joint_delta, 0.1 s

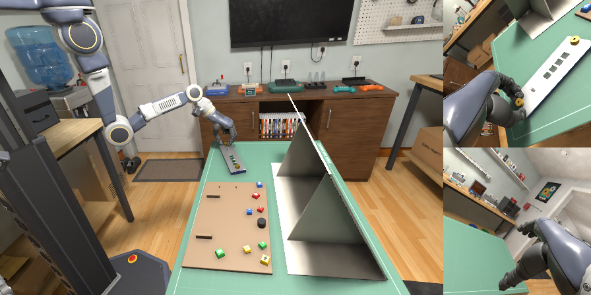R joints 59 96 -135 128 -23 -74 127, 485 -237 250, 64 -5 -77, 76 -5 64, 96, tips 15 -12 123, 21 106 124, 4 106 125, -13 107 122, -28 104 102. L joints 69 8 -16 92 23 -69 -35, 371 490 34, 0 -1 -100, -94 -35 1, 19, tips 14 -30 124, 24 -64 125, 6 -64 126, -10 -41 65, -22 -40 58. Torso joints 689. Base. Camera 734 -234 471, -40 77 -49, 90 43 -7

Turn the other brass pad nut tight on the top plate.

Rt500500500i500500500m500500500r500500500 L441461487539308558810501t500500500i500500500m500500500r500501500l500500501 B500500500
